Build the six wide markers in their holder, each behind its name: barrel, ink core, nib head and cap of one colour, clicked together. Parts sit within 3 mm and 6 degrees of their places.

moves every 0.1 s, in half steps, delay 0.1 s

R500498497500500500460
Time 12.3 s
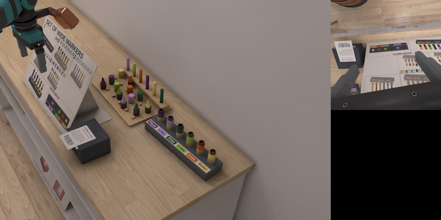C541 R401675504500600500431500572110

R507494498500490500460
R516490501500476500460
R525488503500464500460
R528488504500456500462
R527488504500454500500
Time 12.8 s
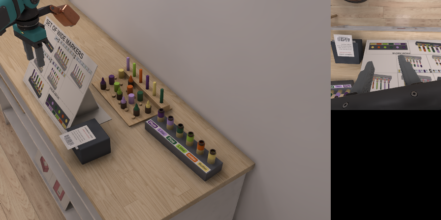C541 R405674505500600500420500560030

R522488503500452500500
R521488503500452500500
R520488503500454500500
R521490501501454502500
R520490501503454501500
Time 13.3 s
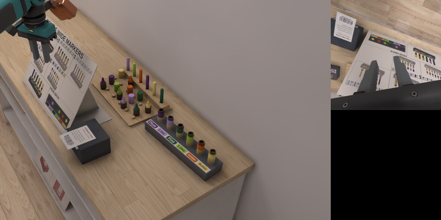C541 R409672506500600499405500530031

R520490502502454499500
R519490502502454500500
R519490503500452500500
R518492502500452500500
R518490501500452500500
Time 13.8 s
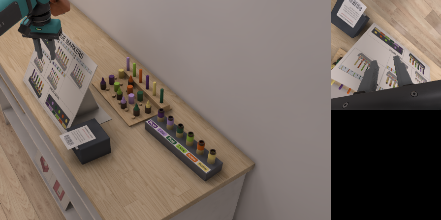C541 R413670507500600500400500497031

R518490500500454500500
R520488500500454500500
R520490501500454500500
R520490502500454500500
R520490502500456500500
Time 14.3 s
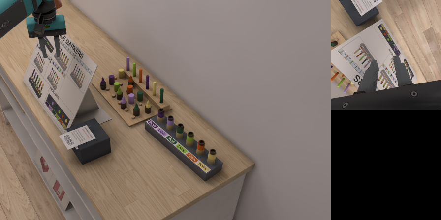C541 R417669508500600500406500465031

R520490503500456500500
R523490503500456500500
R525488504500456500500
R528486503500456500500
R525488503500466500500
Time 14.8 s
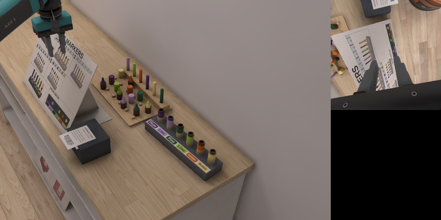C541 R421667510500600500421500438031

R516492500
R507496498500492500500
hold
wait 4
R500494494
hold
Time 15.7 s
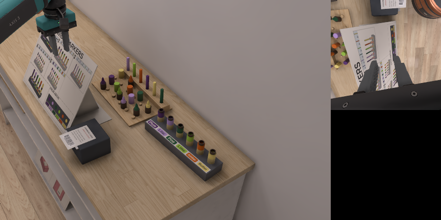C541 R424666510500600500427500431031

hold
hold
hold
B504500499
B514501495
B529501490
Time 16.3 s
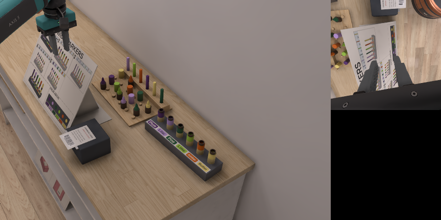C541 R425666510500600500427500432031

B543501485
B553501482
B559502480
B562502479
B562502479
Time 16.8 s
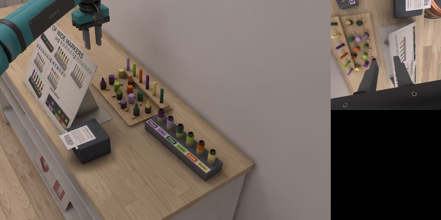C541 R455666524500600500423500436031

B557501480
B549501483
B537501487
B523501492
hold
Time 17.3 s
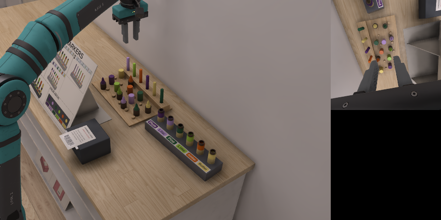C541 R481666534500600500419500441031

hold
hold
hold
hold
hold
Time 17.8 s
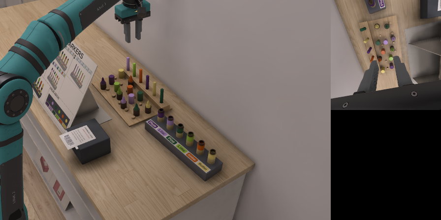C541 R481666533500600500419500441031

hold
R518516509500494500500
R541540522500488500500
R564570538500480500500
R577590544500472500500
R575604541500472500500
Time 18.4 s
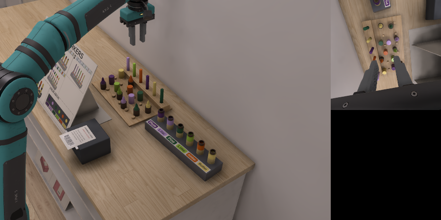C541 R487673538500600500424500435031

R569616537500474500500
R553626529501482499500
R538630522501488499500
R524616511
R512594505
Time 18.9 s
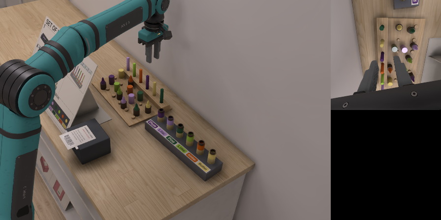C541 R499698545500600500434500425031

R506556500
R502526499
hold
hold
R500498497
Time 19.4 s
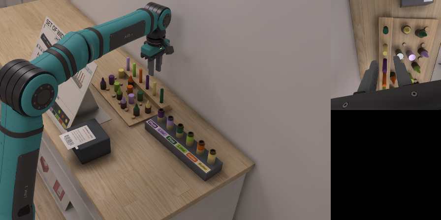C541 R500708545500600500435500424031

hold
R500510497
R502532499
R502554499
R502564499
R500560497
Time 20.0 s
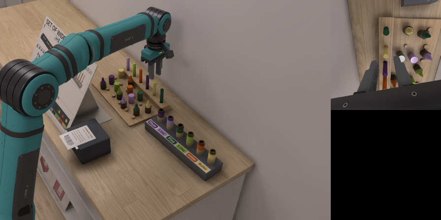C541 R500715546500600500435500424031

R500548497
R500534497
R500518497
hold
hold
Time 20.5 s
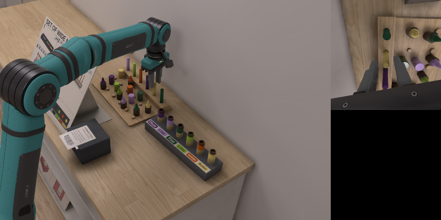C541 R500722546500600500435500424031

R499498498500500500479
hold
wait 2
R500496497
R500496497501500502497
hold
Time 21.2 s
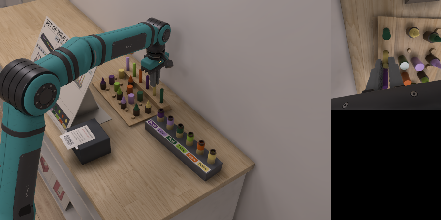C541 R500722546500600500435500424012

hold
R499498496500500500500
hold
R499492498
R499468498
R500438497
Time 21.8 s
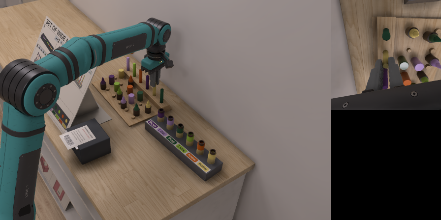C541 R500722546500600500435500424012

R502402493
R505380488
R515372468
R526378448
R543400421500502500500
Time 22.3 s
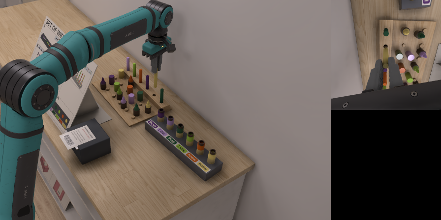C541 R502700542500600500435500424012

R554424400500504500500
R563452387500506500500
R566470378500506500500
R566480376500506500500
R567486374499508499500
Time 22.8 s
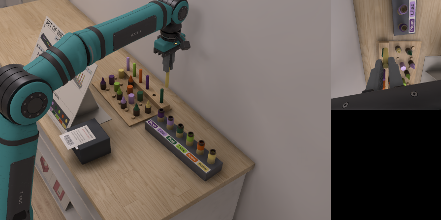C541 R514690521500600500432500426012

R567488375499508499500
R568488374499508499500
R568488375499508499500
R567488375500508500500
R566488374500508500500
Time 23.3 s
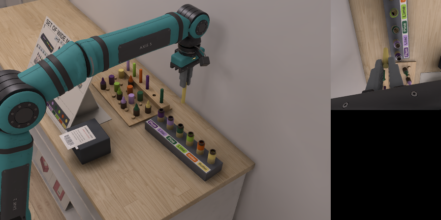C541 R528688496500600500428500430012

R566488374500508500500
R568490375499506499500
R568494375499506499500
R567502378
R561512383499504499500
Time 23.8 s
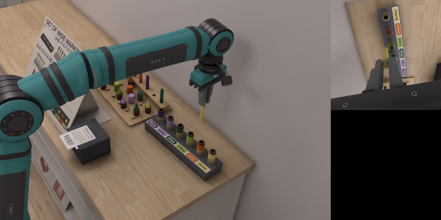C541 R542687471500600501425500434012

R549526408
R534534434
R519528463
hold
R500504494
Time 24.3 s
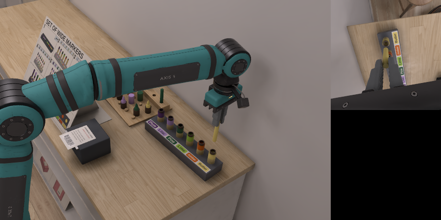C541 R550692458500600500425500434012

hold
hold
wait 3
R497496503
hold
hold
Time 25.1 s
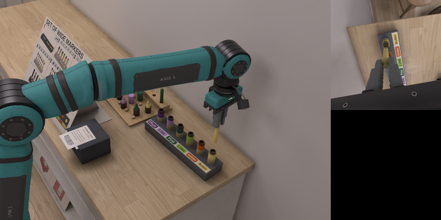C541 R550692458500600500425500434012

R497498500
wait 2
R496510499
R497522497
R497534497
R498536499
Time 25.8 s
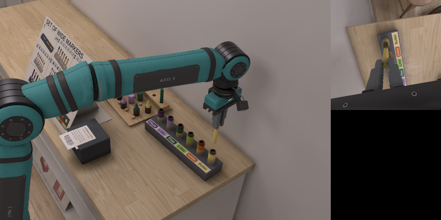C541 R549695458500600500425500434012

R497536500
R497536500
R497536500
R497536500
R497540500
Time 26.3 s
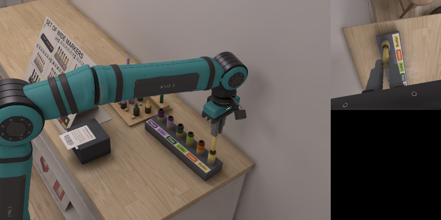C541 R549703458500600500425500434012

R497546500
R498552499
R498560499
R498560499
R497556500
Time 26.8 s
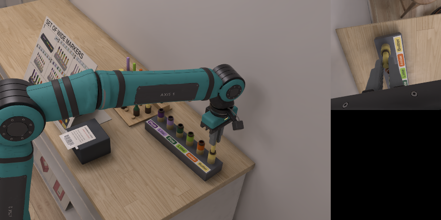C541 R549714457500600500425500434012

R497544500
R497534500
hold
R497508500
hold
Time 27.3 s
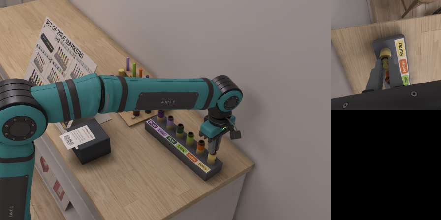C541 R549721458500600500425500434012

hold
R497498500500500500518
hold
hold
R498498499
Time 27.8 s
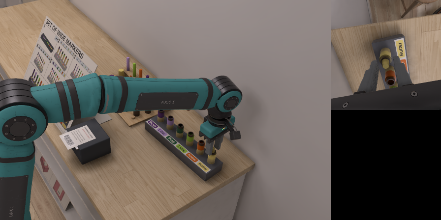C541 R549721458500600500425500434030

hold
hold
hold
R497470500
R496444505
R486424519
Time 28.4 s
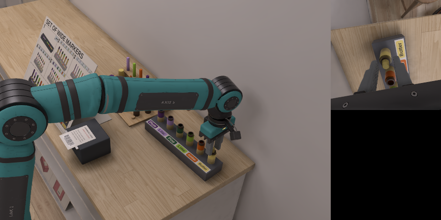C541 R549720457500600500425500434030

R475426541
R457442571500498500500
R442456598500496500500
R430472614500494500500
R424484622500492500500
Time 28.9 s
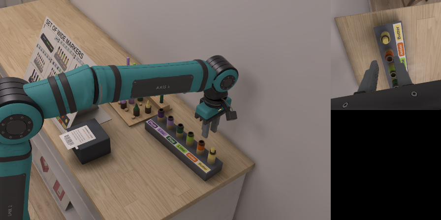C541 R543708469500600500425500434030

R423492624500490500500
R425498626500490500500
R426502625501490501500
R426504624501490501500
R425504623501488501500
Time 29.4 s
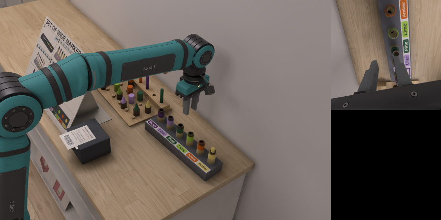C541 R528707494500600499430500429030

R425504623501488501500
R426504625503488500500
R426504624503488500500
R425504624502488499500
R426504623500488500500
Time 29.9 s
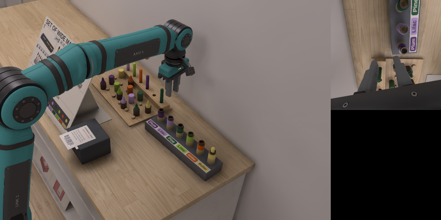C541 R513708519500600500436500423030

R425506623500490500500
R426504622501490502500
R425506623501490502500
R427506622501490502500
R428510622
